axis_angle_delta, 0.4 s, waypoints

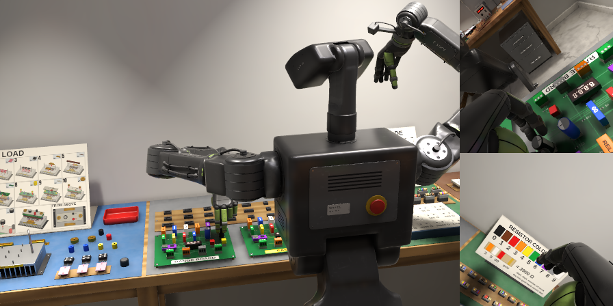R 425 -284 469, 0 0 -100, 100 0 0, 96, tips 15 -12 123, 21 106 124, 4 106 125, -13 107 122, -28 104 102. L 403 250 48, -7 2 -100, 100 0 -7, 15, tips 15 -32 124, 24 -61 126, 5 -63 125, -10 -43 56, -22 -42 51. Base. Camera -997 371 753, 94 -11 -31, -13 -99 -5

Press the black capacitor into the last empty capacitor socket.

right position: -0.1 0.0 0.0; rotation: -0.69 -0.73 -0.02 0.1; thumb: 0.0 0.0 0.0
left position: 0.0 0.0 3.4; rotation: 0.23 -0.96 -0.18 0.1; gripper: 2.7; thumb: 0.0 0.7 0.0; index: 0.0 -0.7 0.0; middle: 0.1 -0.5 0.0; ring: 0.0 0.2 0.6; little: 0.1 0.2 0.7
base: 0.0 0.0 0.0
